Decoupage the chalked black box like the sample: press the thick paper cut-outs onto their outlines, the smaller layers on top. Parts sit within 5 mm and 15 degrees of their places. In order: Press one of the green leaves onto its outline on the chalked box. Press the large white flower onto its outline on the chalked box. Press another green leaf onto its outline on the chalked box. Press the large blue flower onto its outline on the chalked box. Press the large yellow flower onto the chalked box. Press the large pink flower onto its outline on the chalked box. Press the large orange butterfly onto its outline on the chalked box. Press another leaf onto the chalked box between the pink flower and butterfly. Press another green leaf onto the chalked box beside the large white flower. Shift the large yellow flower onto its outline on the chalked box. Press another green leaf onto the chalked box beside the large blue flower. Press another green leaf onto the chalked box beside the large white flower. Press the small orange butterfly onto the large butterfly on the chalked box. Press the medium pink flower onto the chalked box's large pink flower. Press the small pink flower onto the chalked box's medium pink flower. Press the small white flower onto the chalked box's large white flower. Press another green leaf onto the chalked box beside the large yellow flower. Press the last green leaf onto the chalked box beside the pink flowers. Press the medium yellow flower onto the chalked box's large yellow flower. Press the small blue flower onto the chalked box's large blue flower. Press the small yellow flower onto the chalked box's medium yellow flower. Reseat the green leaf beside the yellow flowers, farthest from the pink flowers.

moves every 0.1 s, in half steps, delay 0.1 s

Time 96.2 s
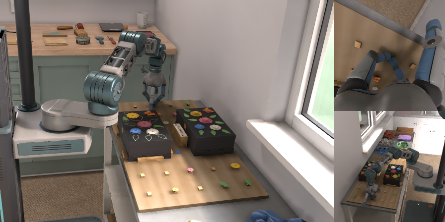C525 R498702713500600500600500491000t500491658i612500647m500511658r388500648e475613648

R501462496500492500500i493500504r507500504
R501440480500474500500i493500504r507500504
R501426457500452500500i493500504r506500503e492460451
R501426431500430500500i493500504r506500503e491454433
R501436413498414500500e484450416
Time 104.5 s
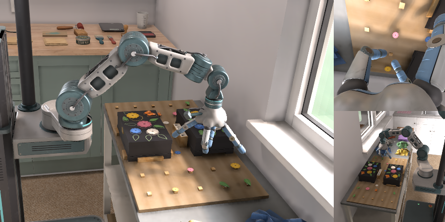C525 R552680566499600500537501593024t500478658i624500638m500521657r376500638e481594565

R563538427500532498500
R551542441500524498500
R532538462498514498500
R517532481498506498500
R507522495
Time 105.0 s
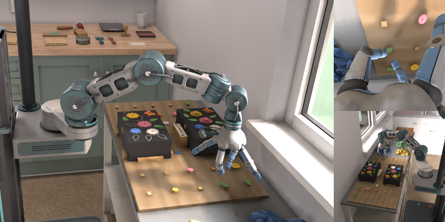C525 R565690550499600500558501581024t500478658i624500638m500521657r376500638e495607559

R504512497
hold
hold
hold
hold
R500514502502488500500
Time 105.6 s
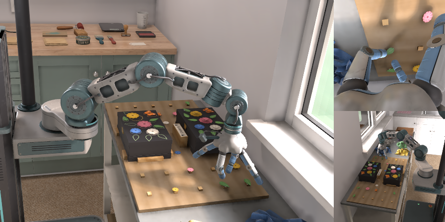C525 R565693549500600499559501581024t500478658i624500638m500521657r376500638e496609559

R499528504502478500500
R498532502502480500500
R500528502500488500500
R500526500
R500524500
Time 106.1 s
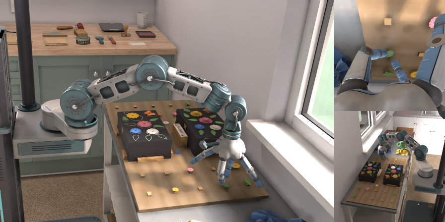C525 R565699550500600500547500588024t500478658i624500638m500521657r376500638e497611558

R500514498
hold
R500500500
Rt500505500m500495500
hold
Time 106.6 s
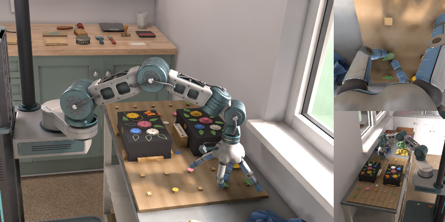C525 R565702550500600500547500588024t500478658i624500638m500521657r376500638e498612558

Rt500505500m500495500
Rt500506500m500495500
Rt500505500m500495500
Rt500506500m500495500
Rt500506500m500495500
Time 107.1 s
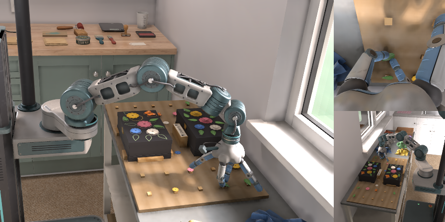C525 R565702550500600500547500588008t500487658i624500638m500514658r376500638e498612558

Rt500506500m500495500
Rt500505500m500494500
Rt500502499m500498499
Rt500504497i499500501m500494496r501500501
Rt500507495i496500503m500489493r505500504
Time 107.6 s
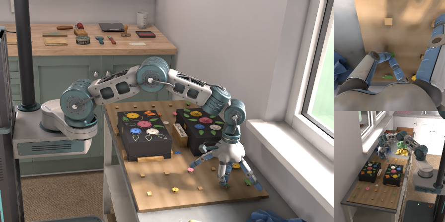C525 R565702549500600500547500588000t500491659i624500638m500511659r376500638e498612558

Rt500508495i493500506r507500506
Rr507500506
Ri493500505r507500505
Ri493500505r507500505
Ri493500505r507500505
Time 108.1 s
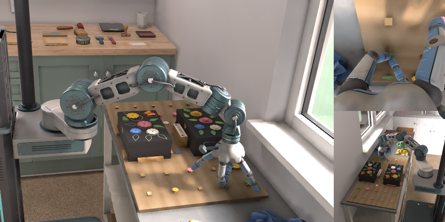C525 R565702549500600500547500588000t500491658i616500645m500511658r385500645e498612558

R500500502i493500505r507500505
R500484502i493500504r507500505
R498462502i493500504r507500504
R486436511i493500504r505500503e472472501
R469422523e458456505
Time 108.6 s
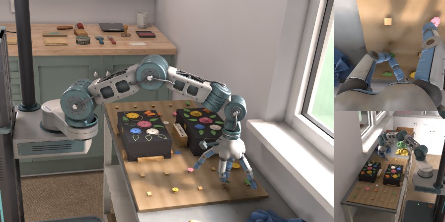C525 R565696550500600500547500588000t500492657i605500651m500511658r395500652e497610558

R452424541500502500500i496500503r504500502e447442513
R438438555i495500503e438436519
R427452561502504502500
R424460564502504502500r503500501
R420470566500504502500
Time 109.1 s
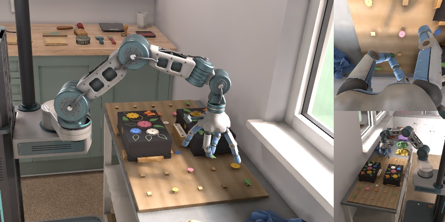C525 R550679563501600500550499587000t500492657i599500655m500511658r399500655e482595562

R418480569r503500501
R418490569500504502500
R419496571
R417502571502502502500
R418504569502502502500
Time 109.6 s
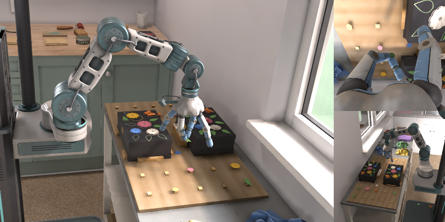C525 R528676581501600500552500585000t500492657i598500656m500511658r403500656e464584567

R424506564500504502500
R434506556
R450508543
R466508528
R481506517
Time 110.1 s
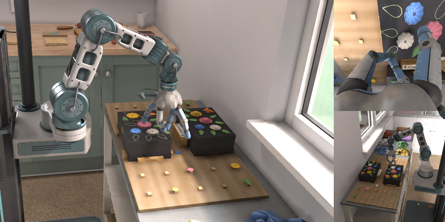C525 R511677595501600500554500584000t500492657i598500656m500511658r403500656e452579570

R491504510
hold
hold
hold
R499512496500504500500
R501524494500508500500
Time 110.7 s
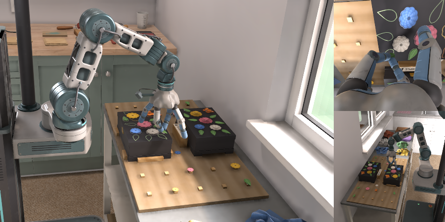C525 R509678597500600500554500584000t500492657i598500656m500511658r403500656e451579570

R501526496e507510503
R502518498e502512502
R500510500e502508502
hold
hold
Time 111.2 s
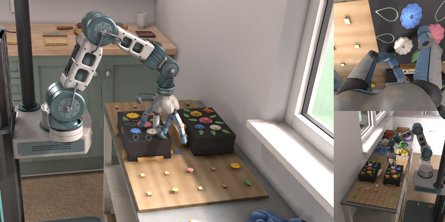C525 R509683596500600500557500582000t500492657i598500656m500511658r403500656e453581571

Rt500506497i499500500m500490495
Rt500505498i501500500m500492496r498500499
Rt500504498i504500498m500494497r495500498
Rt500503498i507500497m500495497r493500497
Rt500501499i510500494m500497498r490500494
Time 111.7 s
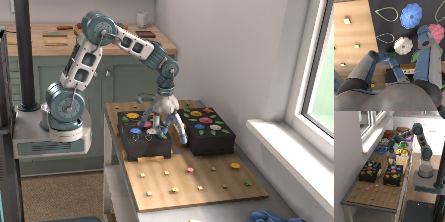C525 R509683596500600500557500582000t500492657i599500655m500511658r401500655e453581570

Rt500496500i515500491m500501499r485500491
R500502500t500493500i516500489m500504500r480500486
Rt500493501i514500490m500505501
Rt500493501i509500493m500506501
Rt500494500i506500494m500509501r496500496
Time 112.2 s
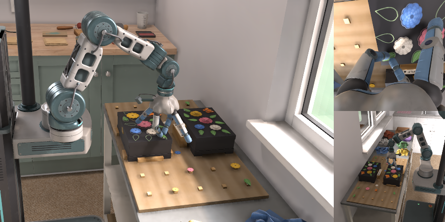C525 R509683596500600500557500582006t500486657i618500644m500512656r380500642e453581571

Rt500496500m500510501
Rt500498500m500508501
Rm500501500
Rt500497500m500501500
hold
hold
